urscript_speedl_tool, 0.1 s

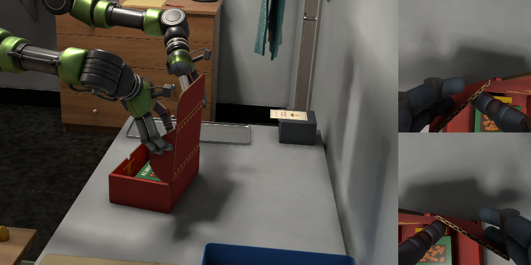R -55 513 1180, 49 87 5, -25 20 -95, 35, tips 0 -28 146, 12 23 146, -12 27 147. L 15 511 1416, 40 87 -30, -28 -20 -94, 9, tips 0 13 142, 12 -9 142, -12 -17 144. Camera 1486, 1 38 92, 100 -3 0

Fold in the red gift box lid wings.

speedl(in_tool([0.001, -0.004, 0.002, 0.00, 0.00, 0.00]), a=5) # right
rq_move(169) # right
set_thumb([0.000, 0.000, 0.000]) # right
set_index([0.000, 0.000, 0.000]) # right
set_middle([0.000, 0.000, 0.000]) # right
speedl(in_tool([0.000, 0.003, 0.004, 0.00, 0.01, -0.04]), a=5) # left
rq_move(221) # left
set_thumb([0.000, 0.013, 0.005]) # left
set_index([0.000, -0.013, 0.004]) # left
set_middle([0.000, -0.018, 0.007]) # left
